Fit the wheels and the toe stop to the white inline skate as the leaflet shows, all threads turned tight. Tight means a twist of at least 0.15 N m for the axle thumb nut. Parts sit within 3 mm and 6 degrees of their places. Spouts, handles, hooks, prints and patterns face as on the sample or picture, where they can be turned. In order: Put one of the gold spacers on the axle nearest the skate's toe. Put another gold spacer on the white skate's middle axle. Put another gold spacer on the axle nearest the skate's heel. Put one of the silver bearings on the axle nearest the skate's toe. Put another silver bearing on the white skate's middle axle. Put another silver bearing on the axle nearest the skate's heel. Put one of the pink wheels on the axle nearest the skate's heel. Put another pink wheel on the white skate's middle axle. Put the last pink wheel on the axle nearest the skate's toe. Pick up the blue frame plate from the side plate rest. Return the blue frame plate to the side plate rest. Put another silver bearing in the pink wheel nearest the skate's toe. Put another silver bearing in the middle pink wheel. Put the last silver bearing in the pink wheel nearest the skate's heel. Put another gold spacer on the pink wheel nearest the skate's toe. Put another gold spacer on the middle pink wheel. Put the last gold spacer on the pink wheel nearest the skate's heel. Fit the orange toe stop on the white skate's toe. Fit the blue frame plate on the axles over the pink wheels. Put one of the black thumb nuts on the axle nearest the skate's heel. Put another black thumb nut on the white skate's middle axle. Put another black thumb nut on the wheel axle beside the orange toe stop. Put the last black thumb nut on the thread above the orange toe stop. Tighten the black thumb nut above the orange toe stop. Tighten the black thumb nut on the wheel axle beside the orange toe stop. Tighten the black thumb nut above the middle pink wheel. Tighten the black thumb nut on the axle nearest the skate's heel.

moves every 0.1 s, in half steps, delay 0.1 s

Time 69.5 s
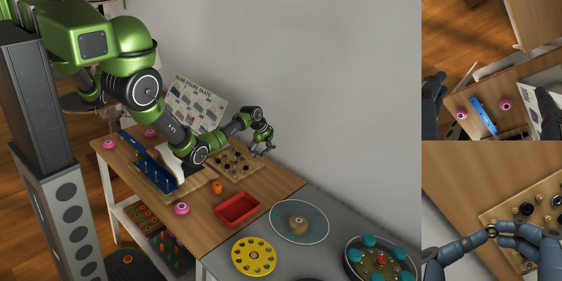C534 R559726548499600500402499481009t500487628i512513630m488513631e482672482 L391688658500600500598500518126t500575645i512426647m488426647e370669577

R570494416501624497500
R570496416503624493500
R567498415505624490500
R560498415509626487500
R554498417511626488500
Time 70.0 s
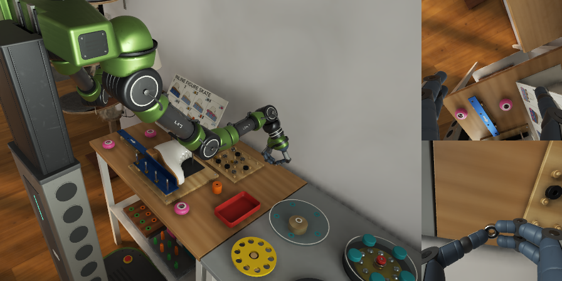C534 R573725532503600502422501562009t500487628i512513630m488513631e491665484 L391688658500600500598500518126t500575645i512426647m488426647e370669577

R544498420516624488500
R535498421520624487500
R525498423525622484500
R514498425532622483500
R502500428539620483500
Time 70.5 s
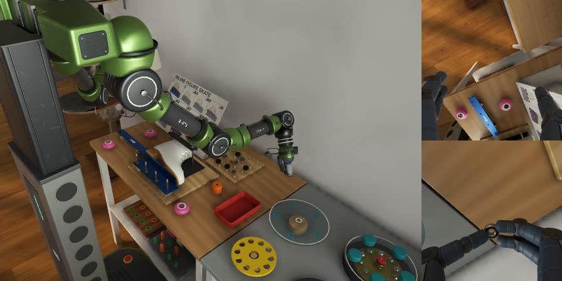C534 R581725517517598508496492600009t500487628i512513630m488513631e500661482 L391688658500600500598500518126t500575645i512426647m488426647e370669577

R490500431545620481500
R476500435554618480500
R462500439558616483500
R445500442560612493500
R429498448559610503500
